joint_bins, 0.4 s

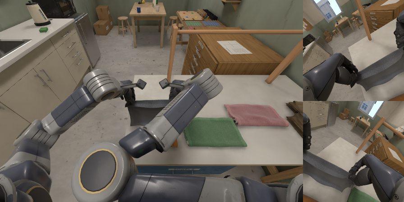R joints -71 88 82 116 -56 -74 -45, 488 -95 1011, 7 16 -99, 100 1 7, 0, tips 17 38 124, 22 51 126, 8 54 126, -13 47 121, -27 48 110. L joints 35 64 -64 116 39 -97 60, 486 90 1011, 8 -16 -98, -100 0 -8, 0, tips 17 -38 124, 22 -53 126, 3 -52 125, -12 -47 121, -28 -49 109. Torso joints 556. Base. Head 0 48. Camera 112 1 1416, 67 0 -74, 0 -100 0

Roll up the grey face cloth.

144 117 148 104 152 148 124 0 128 128 128 128 128 128 128 128 128 128 128 128 128 128 128 132 117 112 105 111 162 117 0 128 128 128 128 128 128 128 128 128 128 128 128 128 128 128 128 128 128 128 128 128
